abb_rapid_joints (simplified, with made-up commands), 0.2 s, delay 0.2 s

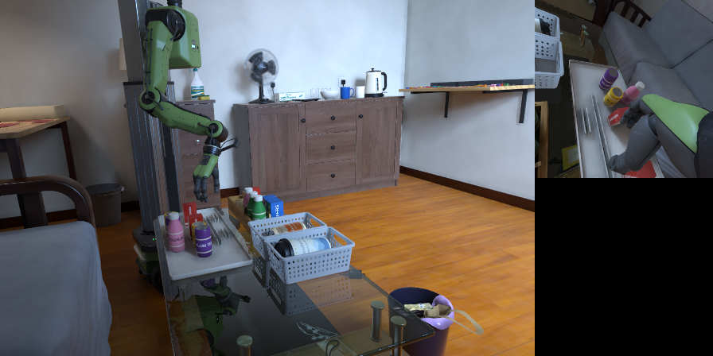R joints -3 26 74 -82 102, 329 -435 556, -2 17 -98, -25 -95 -16, 58, tips 15 10 124, 24 83 125, 6 84 125, -10 41 66. Torso joints 636. Base. Camera 822 -1561 903, -24 94 -24, 97 23 -4
MoveAbsJ [-2.7,26.0,74.2,-81.6,102.1], v10, fine, tool0;
g_MoveTo 58.4;
Set_thumb [15.2,10.0,124.3];
Set_index [23.8,83.1,125.2];
Set_middle [5.8,83.7,125.4];
Set_ring [-9.8,40.6,66.2];
Set_torso [635.8];
Set_base [0.0,0.0,0.0];

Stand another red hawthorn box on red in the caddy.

MoveAbsJ [-4.4,24.6,74.3,-89.3,118.0], v200, fine, tool0;
g_MoveTo 58.1;
Set_thumb [15.3,9.6,124.3];
Set_index [23.8,83.1,125.1];
Set_middle [5.7,83.8,125.3];
Set_ring [-9.8,40.5,65.4];
